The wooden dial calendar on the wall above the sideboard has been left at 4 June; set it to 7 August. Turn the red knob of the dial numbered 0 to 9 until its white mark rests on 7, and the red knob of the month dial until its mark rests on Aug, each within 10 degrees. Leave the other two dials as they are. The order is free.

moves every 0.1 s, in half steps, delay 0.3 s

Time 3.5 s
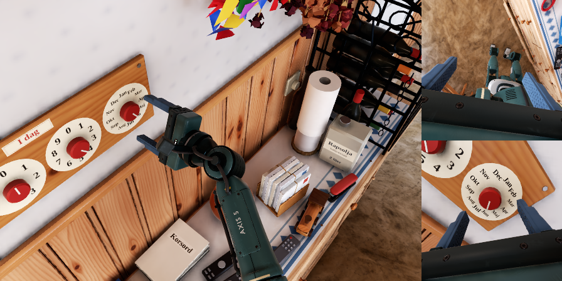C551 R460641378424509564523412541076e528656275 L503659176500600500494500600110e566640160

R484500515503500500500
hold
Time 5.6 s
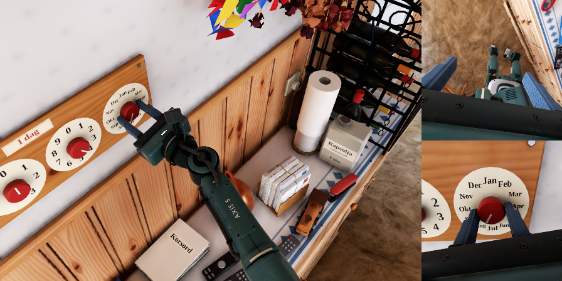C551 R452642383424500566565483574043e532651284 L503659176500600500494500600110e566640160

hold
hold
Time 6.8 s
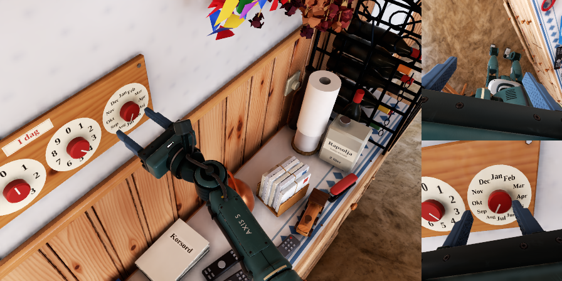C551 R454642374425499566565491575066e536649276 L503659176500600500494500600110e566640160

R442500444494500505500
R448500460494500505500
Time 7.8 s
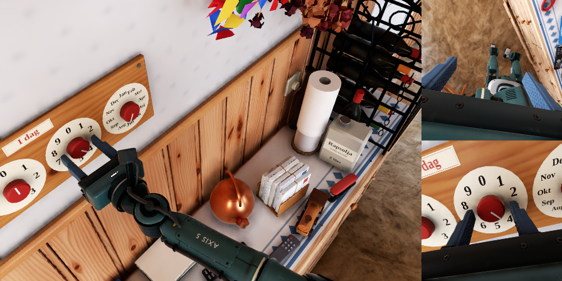C551 R430642358425500566566506575058e538646286 L503659176500600500494500600110e566640160

hold
hold
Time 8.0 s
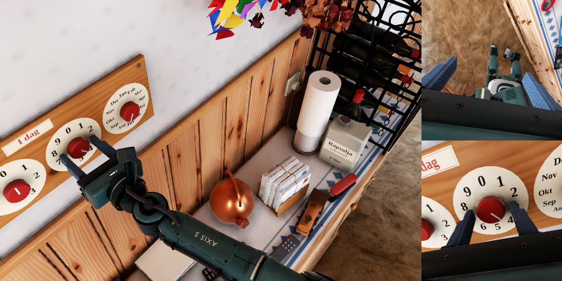C551 R430642358425500566566506575058e537646286 L503659176500600500494500600110e566640160

hold
hold
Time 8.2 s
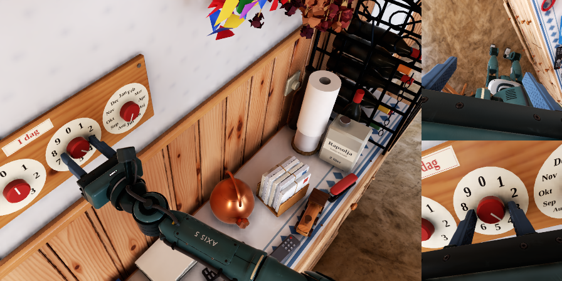C551 R430642359425500566566506575049e537646287 L503659176500600500494500600110e566640160

hold
R500500500479500519500
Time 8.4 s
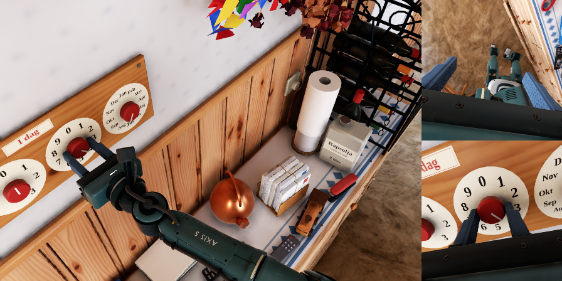C551 R430642359425500566565506575043e537646287 L503659176500600500494500600110e566640160

R500500500456500537500
R501500501439500552500
R501500501432500559500
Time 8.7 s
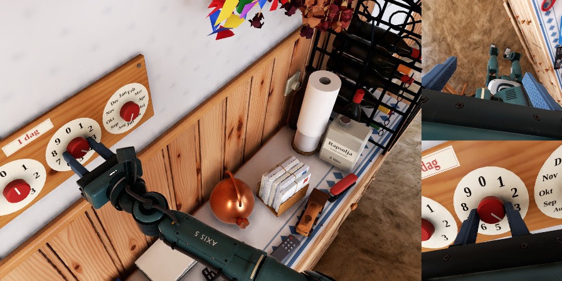C551 R430642359425500566565509575043e537646287 L503659176500600500494500600110e566640160

R503500503427502563500
R503502503426502564500
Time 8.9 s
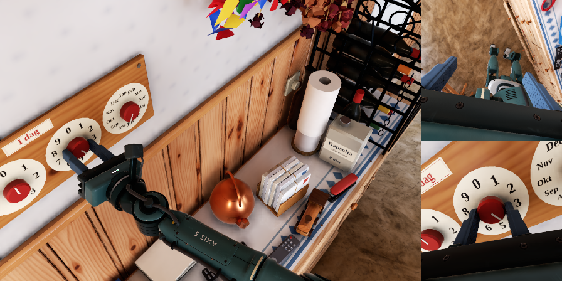C551 R430642358424500565561534571043e537647286 L503659176500600500494500600110e566640160

R504502504427502563500
R504502504427502563500
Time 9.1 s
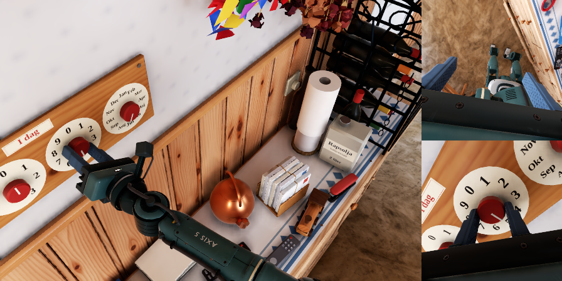C551 R430642358424500565550564558043e536647284 L502659176500600500494500600110e566640160

R504504504426504564500
R504504504427504560500
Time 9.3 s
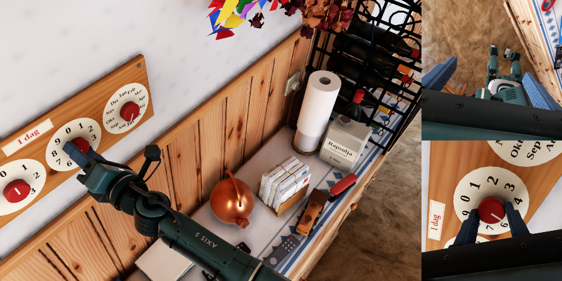C551 R430642358424500565531587537043e535648283 L502659176500600500494500600110e566640160

R504506504439502549500
R504508504456502534500
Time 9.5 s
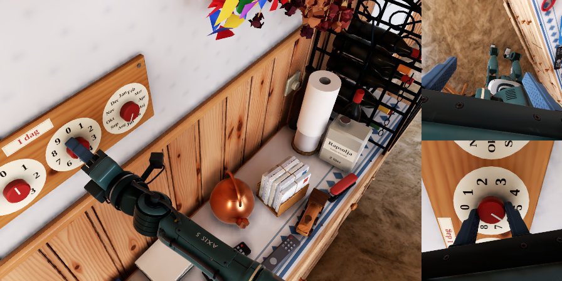C551 R430641358424499565509599512043e534649282 L502659176500600500494500600110e566640160

R504508504476502519500
hold
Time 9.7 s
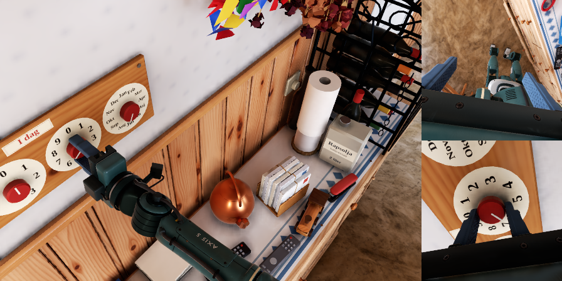C551 R430641358424499565487598487043e533650281 L502659176500600500494500600110e566640160

hold
hold
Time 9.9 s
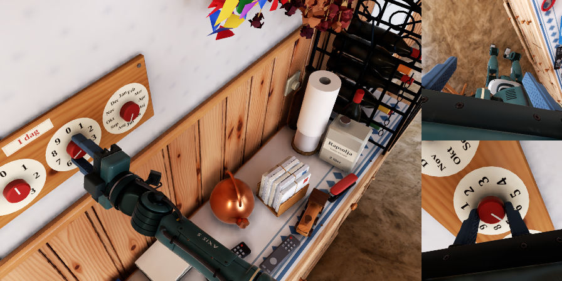C551 R430641358424499565476593474043e533650280 L503659176500600500494500600110e566640160

R504508504500502497515
hold
hold
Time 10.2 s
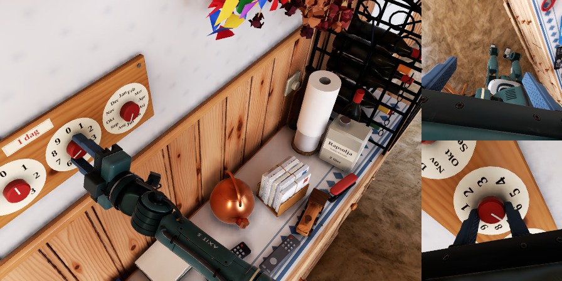C551 R430641358424499565475593472043e533651280 L503659176500600500494500600110e566640160

hold
R502500496500500500540
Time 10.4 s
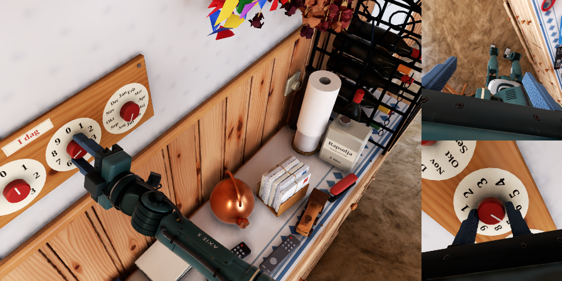C551 R430642359424499565475593472050e533651280 L503659176500600500494500600110e566640160

R513500488500500500540
R527498479499500499540
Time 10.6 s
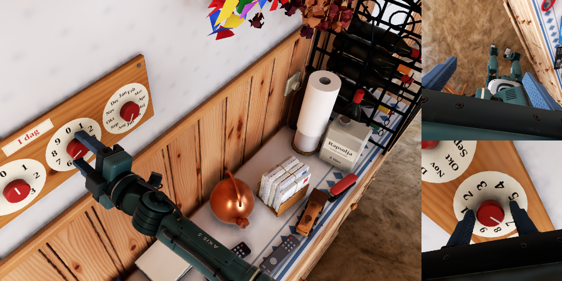C551 R430642359424499566475593472058e533651280 L503659176500600500494500600110e566640160

R542492463496502496534
R552488448490504492500
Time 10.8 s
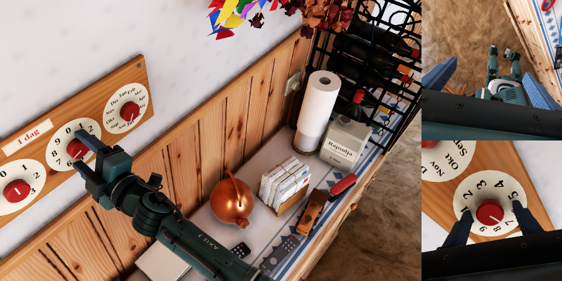C551 R431642358424499565475593472071e533651280 L503659176500600500494500600110e566640160

R556486442488504489500
R555486445488506489500
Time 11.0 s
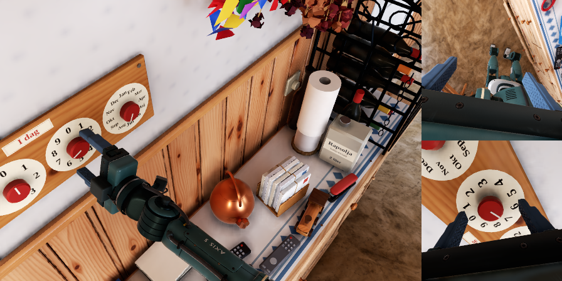C551 R434642355424500566476593472089e536650277 L503659176500600500494500600110e566640160

R549486450489506491500
R542488457489504491500
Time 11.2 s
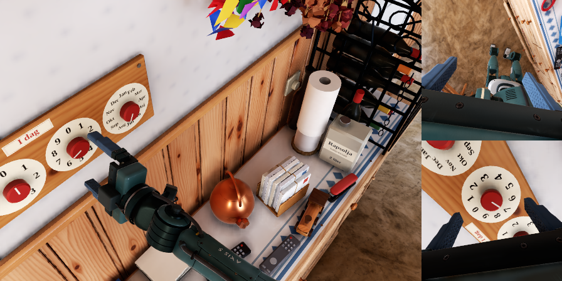C551 R440640349426505567478592468107e542647274 L503659176500600500494500600110e566640160

R525492474
R509498492
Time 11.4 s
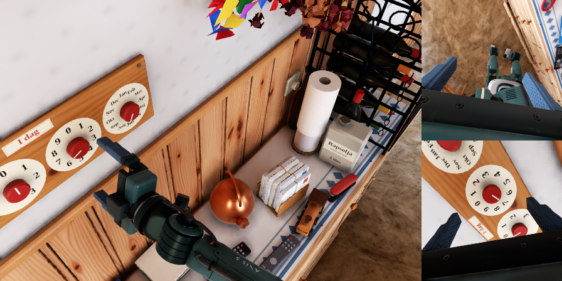C551 R446639343428511568481592465110e550644271 L503659176500600500494500600110e566640160

hold
hold
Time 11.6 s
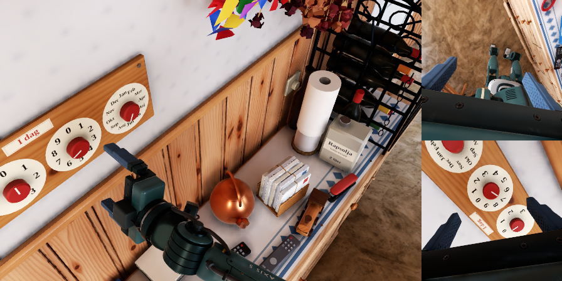C551 R450637339429515568483591462110e555642270 L503659176500600500494500600110e566640160

hold
hold
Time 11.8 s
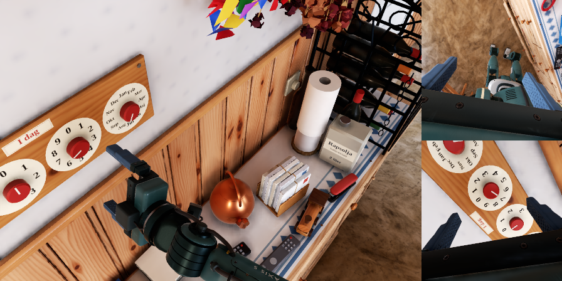C551 R451637339429515568483591462110e557642269 L503659176500600500494500600110e566640160

hold
hold
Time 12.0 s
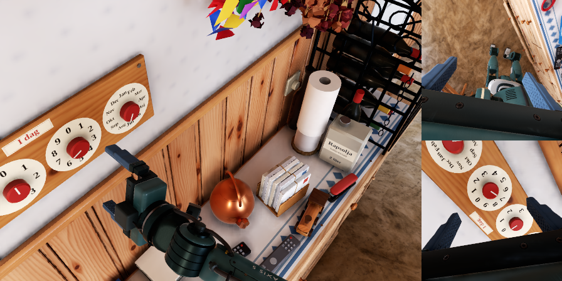C551 R450637339429515568483591462110e556642270 L503659176500600500494500600110e566640160

hold
hold
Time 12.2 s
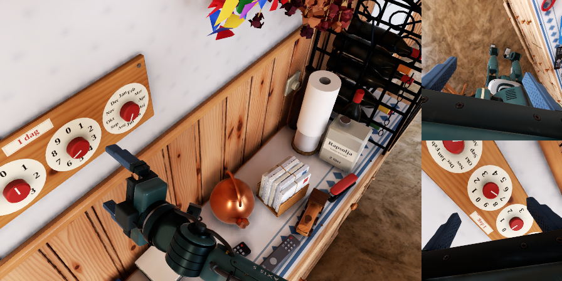C551 R451637339429515568483591462110e556642270 L503659176500600500494500600110e566640160

hold
hold
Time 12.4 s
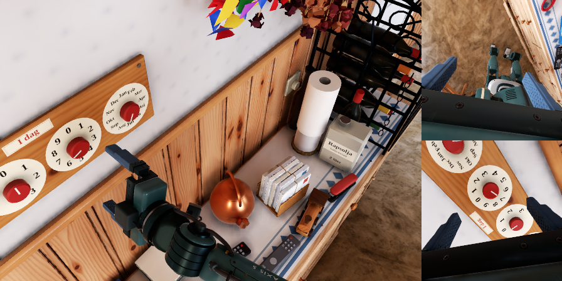C551 R450637339429515568483591462110e556642270 L503659176500600500494500600110e566640160

hold
hold
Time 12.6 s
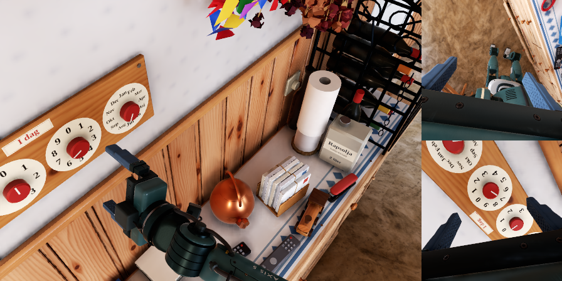C551 R451637339429515568483591462110e556642270 L503659176500600500494500600110e566640160

hold
hold
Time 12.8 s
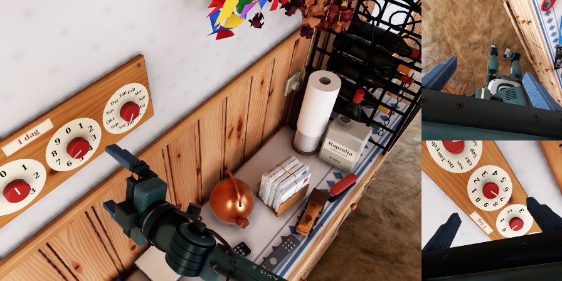C551 R451637339429515568483591462110e556642270 L503659176500600500494500600110e566640160

done
